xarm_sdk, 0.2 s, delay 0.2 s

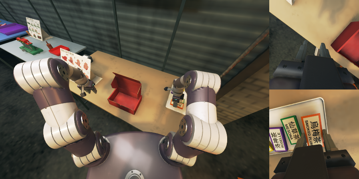R 392 -344 52, -11 -22 -97, -89 46 0, 50. L 445 330 145, 20 0 -98, 0 -100 0, 38. Base. Head 0 51. Camera 19 -1 707, 62 0 -78, 0 -100 0
right.set_servo_cartesian([392.5, -343.8, 52.4, -180.0, -14.3, -117.5])
right.set_gripper_position(453)
left.set_servo_cartesian([444.9, 329.7, 144.6, -180.0, -11.3, 0.1])
left.set_gripper_position(346)
base.move(0.0, 0.0, 0.0)
head.move(-0.1, 51.5)

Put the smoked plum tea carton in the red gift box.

right.set_servo_cartesian([371.3, -249.7, 111.3, -179.0, -14.2, -96.4])
right.set_gripper_position(395)
left.set_servo_cartesian([444.2, 330.2, 144.7, -180.1, -11.4, 0.1])
base.move(0.1, -0.1, 0.0)
